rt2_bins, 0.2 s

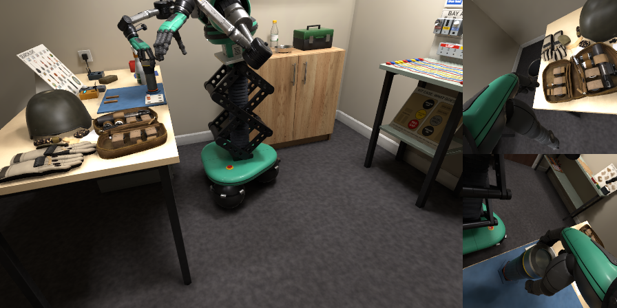R 460 -6 914, 1 -1 -100, -61 79 -1, 66, tips 15 6 124, 23 87 126, 6 88 126, -10 40 66, -21 39 59. L 346 478 1032, 0 1 -100, -85 -53 -1, 96, tips 15 12 123, 21 -106 124, 4 -106 125, -12 -107 122, -28 -104 102. Base. Camera 388 1541 1207, -19 -84 -51, -97 25 -5

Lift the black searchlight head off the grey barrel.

0 128 128 128 129 128 47 79 128 128 128 128 128 128 128 128 128 128 128 128 128 128 128 128 128 128 128 128 128 0 128 128 128 128 128 128 128 128 128 128 128 128 128 128 128 128 128 128
